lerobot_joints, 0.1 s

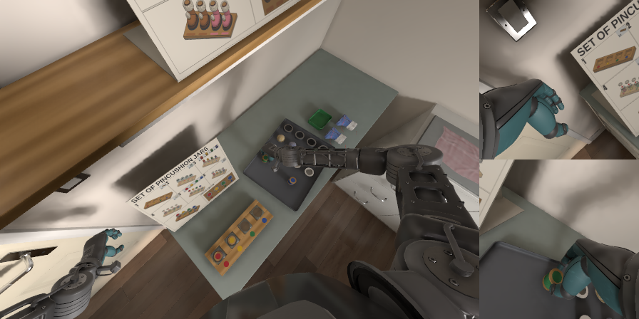R joints 48 56 -96 93 13 -28 70, 483 -268 44, 0 0 -100, 96 28 0, 18, tips 15 23 124, 15 68 125, 7 43 65, -10 42 58. L joints -23 117 -41 138 -12 -45 134, 296 429 209, 0 2 -100, -96 -28 -1, 29, tips 15 -25 124, 24 -69 125, 6 -69 126, -10 -40 66. Torso joints 613. Base. Head -19 69. Camera 213 -18 871, 34 -12 -93, -33 -94 0
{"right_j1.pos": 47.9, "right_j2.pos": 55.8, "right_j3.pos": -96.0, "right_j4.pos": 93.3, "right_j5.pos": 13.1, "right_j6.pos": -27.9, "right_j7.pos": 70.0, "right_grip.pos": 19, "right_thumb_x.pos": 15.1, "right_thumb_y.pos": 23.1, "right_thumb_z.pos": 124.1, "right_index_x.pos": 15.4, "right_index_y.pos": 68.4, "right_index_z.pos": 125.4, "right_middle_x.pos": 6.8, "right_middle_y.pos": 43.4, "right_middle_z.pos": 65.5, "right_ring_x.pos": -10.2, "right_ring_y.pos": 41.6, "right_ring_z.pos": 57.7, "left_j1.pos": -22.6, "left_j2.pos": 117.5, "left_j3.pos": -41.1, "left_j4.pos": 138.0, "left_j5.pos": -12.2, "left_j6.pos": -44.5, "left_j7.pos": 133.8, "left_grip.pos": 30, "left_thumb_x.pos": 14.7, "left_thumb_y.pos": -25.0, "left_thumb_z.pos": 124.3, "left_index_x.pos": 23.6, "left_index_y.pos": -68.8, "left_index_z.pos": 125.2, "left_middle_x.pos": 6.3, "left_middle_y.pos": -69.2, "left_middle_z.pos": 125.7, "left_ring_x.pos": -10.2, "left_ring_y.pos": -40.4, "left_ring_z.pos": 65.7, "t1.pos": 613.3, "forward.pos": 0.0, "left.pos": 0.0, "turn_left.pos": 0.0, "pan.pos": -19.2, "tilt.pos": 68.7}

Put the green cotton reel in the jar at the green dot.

{"right_j1.pos": 48.4, "right_j2.pos": 56.5, "right_j3.pos": -96.1, "right_j4.pos": 94.6, "right_j5.pos": 13.7, "right_j6.pos": -28.5, "right_j7.pos": 69.6, "right_grip.pos": 3, "right_thumb_x.pos": 16.0, "right_thumb_y.pos": 37.0, "right_thumb_z.pos": 121.1, "right_index_x.pos": 17.0, "right_index_y.pos": 55.8, "right_index_z.pos": 122.4, "right_middle_x.pos": 6.8, "right_middle_y.pos": 43.3, "right_middle_z.pos": 64.6, "right_ring_x.pos": -10.2, "right_ring_y.pos": 42.2, "right_ring_z.pos": 56.1, "left_j1.pos": -22.7, "left_j2.pos": 117.4, "left_j3.pos": -41.0, "left_j4.pos": 138.0, "left_j5.pos": -12.2, "left_j6.pos": -44.6, "left_j7.pos": 133.8, "left_grip.pos": 31, "left_thumb_x.pos": 14.6, "left_thumb_y.pos": -24.8, "left_thumb_z.pos": 124.4, "left_index_x.pos": 23.4, "left_index_y.pos": -69.2, "left_index_z.pos": 125.9, "left_middle_x.pos": 6.3, "left_middle_y.pos": -69.4, "left_middle_z.pos": 125.8, "left_ring_x.pos": -10.2, "left_ring_y.pos": -40.4, "left_ring_z.pos": 65.8, "t1.pos": 613.4, "forward.pos": 0.1, "left.pos": -0.1, "turn_left.pos": 0.0, "pan.pos": -19.1, "tilt.pos": 68.7}
